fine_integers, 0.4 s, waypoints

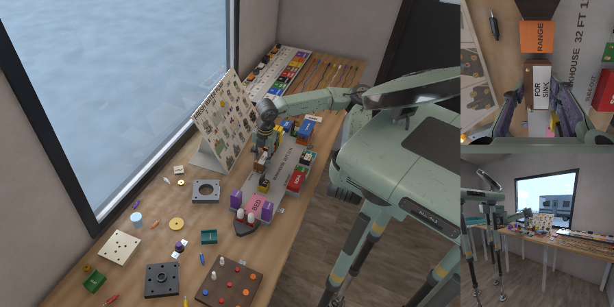R 589 -4 864, 0 0 -100, -94 -33 0, 41. Base. Camera -27 766 1814, 53 -50 -69, -69 -72 0
58875,-441,86377,-25632,18127,-55,4120,0,0,0

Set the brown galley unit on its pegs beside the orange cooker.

58875,-441,85377,-25633,18121,-58,3310,-2,-47,0
